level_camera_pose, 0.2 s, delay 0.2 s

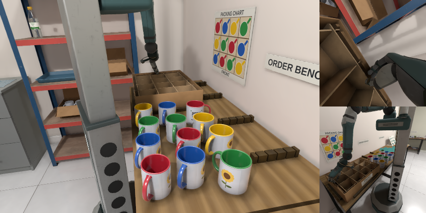R -36 332 1357, 30 94 14, -21 -8 97, 11, tips 15 33 125, 22 59 125, 5 59 126. Base. Camera 442, -2 41 91, 100 5 0
R491583589530594514479492597011t500500500i500500500m500500500 B500500500

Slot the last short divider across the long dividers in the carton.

R491580589530594514479492597014t500499500i499503501m498503500
